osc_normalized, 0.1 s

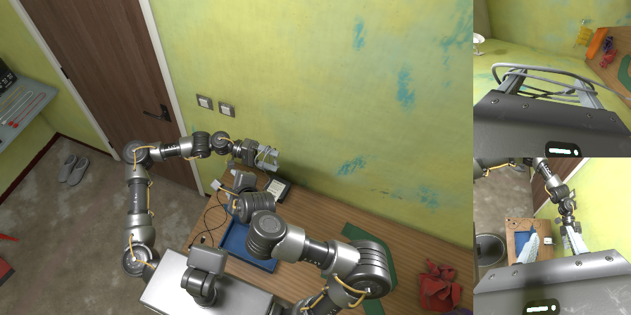R 334 37 910, 48 55 -69, 79 7 61, 54. L 551 -18 731, 0 -100 0, 0 0 -100, 93. Base. Camera -61 -196 1793, 46 25 -85, 41 -91 -5

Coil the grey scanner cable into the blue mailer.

[0.017, -0.030, -0.049, 0.195, 0.183, 0.020, 0.02, -0.020, -0.001, 0.062, 0.000, 0.000, 0.000, -0.72, 0.000, 0.000, 0.000]
